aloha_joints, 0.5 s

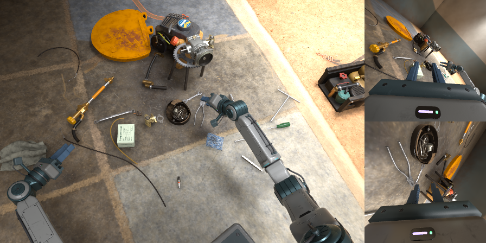R joints 21 32 76 38 -46 52, 734 -516 117, 80 0 -60, 54 46 71, 30. L joints 47 3 41 88 -70 130, 822 90 210, 38 -92 -9, -69 -35 64, 33. Torso joints 25. Camera 228 87 1167, 39 -36 -85, -61 -79 6
[0.820, 0.060, 0.723, 1.532, -1.221, 2.263, 0.30, 0.368, 0.560, 1.321, 0.669, -0.808, 0.910, 0.27, 0.025]

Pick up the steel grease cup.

[0.820, 0.060, 0.723, 1.532, -1.221, 2.263, 0.30, 0.590, 0.468, 1.017, 0.891, -0.962, 1.637, 0.27, 0.025]
